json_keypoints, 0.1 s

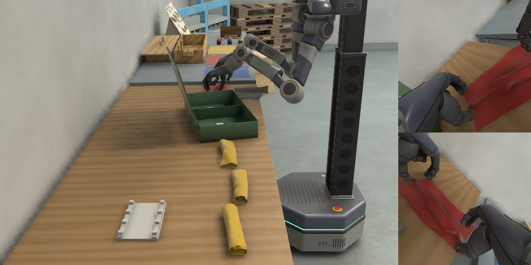R 504 -100 885, 20 3 -98, 96 19 20, 40, tips 15 19 125, 24 74 126, 6 75 126, -10 41 65, -22 40 59. L 548 98 882, 20 -4 -98, -96 19 -20, 40, tips 15 -19 124, 24 -74 125, 6 -74 125, -10 -40 66, -22 -39 60. Base. Camera 478 2236 1542, 6 -92 -38, -100 -5 -4
{"right": {"points": [480.2, -103.7, 1002.1, 475.4, -105.1, 878.5, 533.3, -93.9, 890.8], "thumb": [15.3, 19.4, 124.6], "index": [23.7, 74.4, 125.7], "middle": [6.4, 74.7, 125.6], "ring": [-9.9, 40.8, 64.9], "little": [-21.9, 39.6, 58.7]}, "left": {"points": [524.5, 102.2, 999.9, 519.5, 103.3, 876.3, 577.2, 92.0, 888.4], "thumb": [14.9, -19.3, 124.2], "index": [23.7, -74.3, 125.1], "middle": [6.3, -74.4, 125.3], "ring": [-10.0, -39.8, 66.0], "little": [-21.5, -39.2, 59.5]}, "base": [0.0, 0.0, 0.000]}

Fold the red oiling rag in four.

{"right": {"points": [480.8, -103.9, 1001.8, 475.9, -105.4, 878.3, 533.6, -94.3, 890.4], "thumb": [15.0, 19.7, 125.1], "index": [23.6, 74.5, 125.7], "middle": [6.5, 74.8, 125.6], "ring": [-9.9, 39.7, 66.1], "little": [-21.8, 39.6, 58.7]}, "left": {"points": [524.9, 101.6, 1000.2, 519.8, 102.8, 876.6, 577.5, 91.5, 888.6], "thumb": [14.8, -18.7, 124.2], "index": [23.6, -74.9, 125.6], "middle": [6.2, -74.3, 125.3], "ring": [-10.1, -39.9, 65.5], "little": [-21.2, -39.1, 58.8]}, "base": [0.1, 0.0, 0.000]}
